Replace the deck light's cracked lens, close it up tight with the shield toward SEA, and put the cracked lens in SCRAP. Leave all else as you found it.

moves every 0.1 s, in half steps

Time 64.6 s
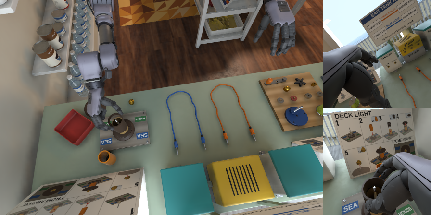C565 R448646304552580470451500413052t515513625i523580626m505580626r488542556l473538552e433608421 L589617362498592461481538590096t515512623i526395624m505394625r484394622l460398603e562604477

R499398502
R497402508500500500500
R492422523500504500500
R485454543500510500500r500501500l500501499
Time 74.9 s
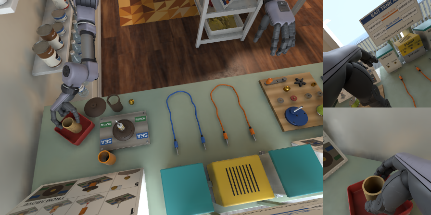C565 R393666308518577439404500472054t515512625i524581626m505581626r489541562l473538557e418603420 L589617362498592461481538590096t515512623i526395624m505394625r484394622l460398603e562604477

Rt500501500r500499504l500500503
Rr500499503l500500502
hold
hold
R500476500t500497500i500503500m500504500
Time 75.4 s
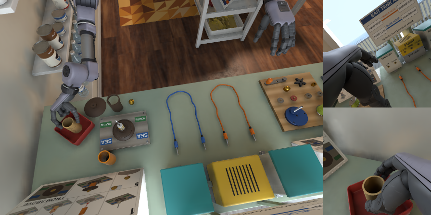C565 R393666308518577439404500472053t515512625i524581626m505581626r489540566l473538559e418603420 L589617362498592461481538590096t515512623i526395624m505394625r484394622l460398603e562604477

R501450498500498500500t500493500i501507500m500507500
R506436494500496500500m500507500
R516436486500492500500
R536456469500480500500
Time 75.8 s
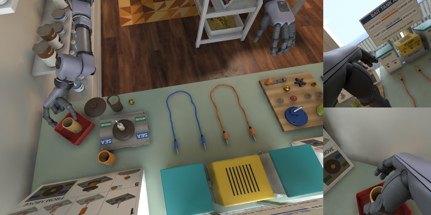C565 R395653306521577440406500467067t515506625i524587626m505588626r489540566l473538559e413601423 L589617362498592461481538590096t515512623i526395624m505394625r484394622l460398603e562604477

R552478452500468500500
R561492444498464499500
R564496441498462499500
R566500440498462499500
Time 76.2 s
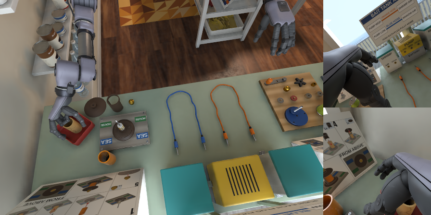C565 R409651293537576447418500442067t515506625i524588626m505588626r489540566l473538559e418602415 L589617362498592461481538590096t515512623i526395624m505394625r484394622l460398603e562604477

R566498440498462499500
R566498440500462500500
R565498442500462500500
R554500452500468500500
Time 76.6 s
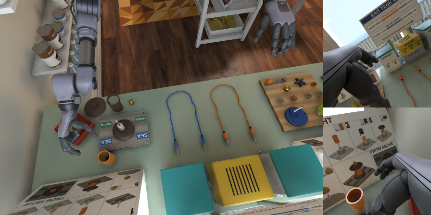C565 R424651281551575459437500422067t515506625i524588626m505588626r489540566l473538559e425602402 L589617362498592460481538590096t515512623i526395624m505394625r484394622l460398603e562604477

R541500465500476500500
R521500482500486500500
R506500494
hold
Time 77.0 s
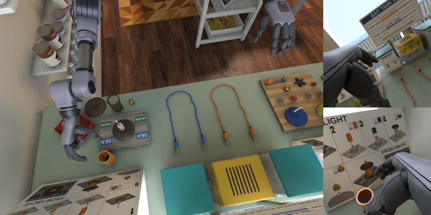C565 R428651277555575463444500417067t515506625i524588626m505588626r489540566l473538559e427600395 L589617362498592461481538590096t515512623i526395624m505394625r484394622l460398603e562604477

hold
R505514496
R513530491
R523544486
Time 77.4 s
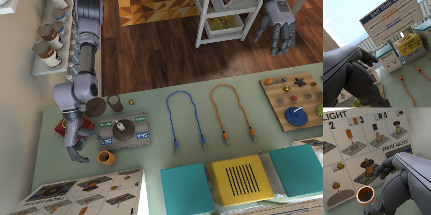C565 R430655276555575463444500417067t515506625i524588626m505588626r489540566l473538559e429600394 L589617362498592461481538590096t515512623i526395624m505394625r484394622l460398603e562604477

R527552484t500502500m500498500
R521546485t500505500i500497500m500495500
R517538487
R513530491t500504500i500497500m500495500
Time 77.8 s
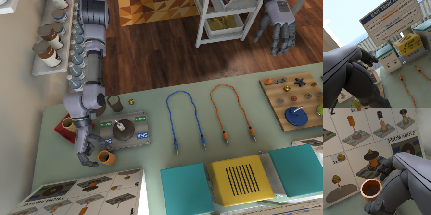C565 R434665273555575463444500417060t515510625i524585626m505584626r489540566l473538559e436598386 L589617362498592461481538590096t515512623i526395624m505394625r484394622l460398603e562604477

R511524493t500503500i500497500
R508514495i500496500
R501504498t500503500i500499500m500498500
Rt500500499m500500499
Rt500502500i500499500m500498500
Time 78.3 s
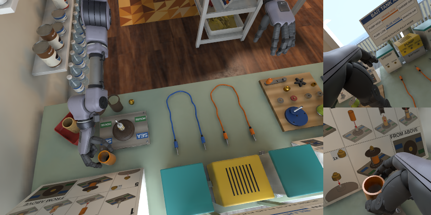C565 R436667272555575463444500417054t515513624i524583626m505581625r489540566l473538559e438597383 L589617362498592461481538590096t515512623i526395624m505394625r484394622l460398603e562604477

Rt500507499i500495499m500496499r500501498l500500499
Rt500503500i500498499m500497500r500501500l500500501
Rt500504500i500496500m500495500l500500501
Rt500503500i500495500m500496500r500500501
Rm500495500
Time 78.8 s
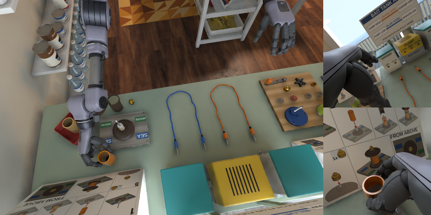C565 R436667272555575463444500417044t515517624i523577625m505576625r489541566l473538560e438597383 L589617362498592461481538590096t515512623i526395624m505394625r484394622l460398603e562604477

Rt500499500i500499500m500501500
Rt500506500i500498500m500498500r500500499l500500499
Rt501512499i500496500m500495499r500500497l500500497
Rt501517497i499493499m500492498
Rt501515497r500500497l500500497
